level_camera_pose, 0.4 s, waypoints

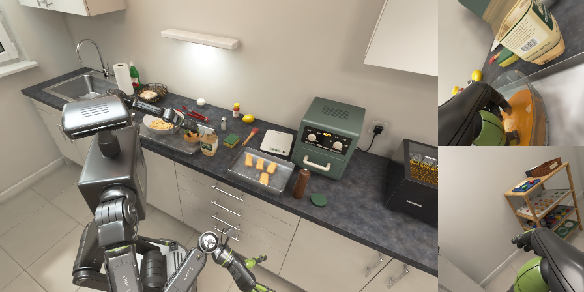R 167 801 323, 89 43 15, 16 0 -99, 96, tips 15 -12 123, 21 106 124, 4 106 126, -13 107 121, -27 101 104. L -149 884 1177, 13 96 26, -99 15 -5, 11, tips 13 -29 124, 15 -66 126, 6 -44 74, -10 -40 66, -21 -39 60. Base. Camera 911, 0 63 77, 100 -1 0
R542700331589543515516500401096t500500500i500500500m500500500r500500500l500500500 L463721544513596526401515495011t500500500i500500500m500500500r500500500l500500500 B500500500

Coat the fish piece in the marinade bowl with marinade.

Rt500499500r500499500l499503498 L463723544507596526400509495000t502491498i501510497m500500497r500500497l500500497
